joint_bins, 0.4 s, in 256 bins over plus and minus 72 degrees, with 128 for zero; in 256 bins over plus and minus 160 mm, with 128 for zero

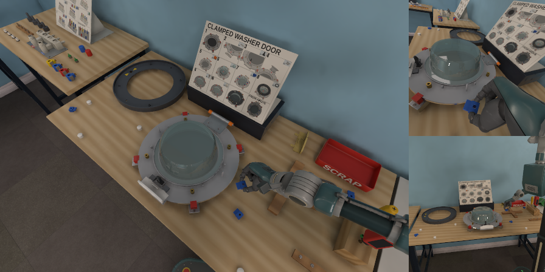R joints 32 61 -76 114 36 -27 55, 399 -96 934, -15 38 -91, 94 34 -1, 9, tips 15 29 124, 15 63 125, 6 45 63, -10 43 56, -22 42 51. Torso joints 889. Base. Camera 123 4 1600, 57 8 -82, 13 -99 0

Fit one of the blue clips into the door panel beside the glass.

113 97 151 116 89 95 168 0 129 129 128 128 128 128 128 128 128 128 128 128 128 128 128 128 128 128 128
